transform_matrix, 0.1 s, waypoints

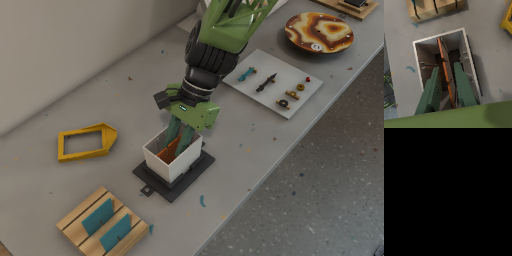R 669 65 59, 1 51 -86, 100 0 0, 24. Camera 299 427 743, 42 -49 -76, -75 -66 0
matrix: 0.001 1.000 0.006 0.669 0.862 -0.004 0.506 0.065 0.506 0.005 -0.862 0.059; gripper: 0.024

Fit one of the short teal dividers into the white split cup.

matrix: 0.005 1.000 -0.001 0.668 0.865 -0.003 0.501 0.066 0.501 -0.003 -0.865 0.080
